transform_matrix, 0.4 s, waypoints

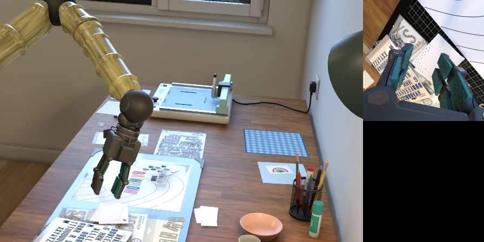R 444 -544 834, -35 4 -94, 90 -27 -35, 46. Camera -224 -1687 1544, 58 73 -36, 79 -60 5
matrix: 0.271 0.897 -0.350 0.444 0.961 -0.274 0.043 -0.544 -0.057 -0.348 -0.936 0.834; gripper: 0.046

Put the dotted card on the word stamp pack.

matrix: -0.287 0.846 -0.449 0.452 0.955 0.289 -0.067 -0.537 0.073 -0.448 -0.891 0.841; gripper: 0.069
